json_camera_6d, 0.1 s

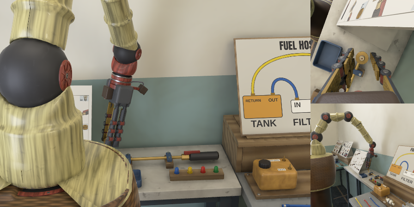R -144 106 1512, -22 95 23, -50 -31 81, 38. Camera 748, -1 -93 -36
{"arm": {"position": [-0.144, 0.106, 1.512], "rotation": [-0.840, -0.060, -0.539, -0.497, -0.312, 0.810], "gripper": 0.038}}

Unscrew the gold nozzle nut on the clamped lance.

{"arm": {"position": [-0.141, 0.107, 1.509], "rotation": [-0.966, -0.214, -0.142, -0.057, -0.361, 0.931], "gripper": 0.038}}
